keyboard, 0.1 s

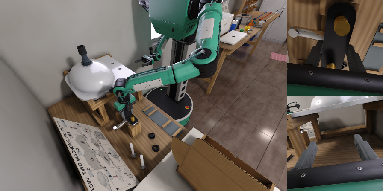R -59 602 999, -70 -12 -71, -71 1 70, 76. L -124 622 477, 0 100 0, 75 0 67, 47. Base. Camera 751, -3 70 71, 100 5 0

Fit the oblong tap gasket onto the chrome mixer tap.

L> z15
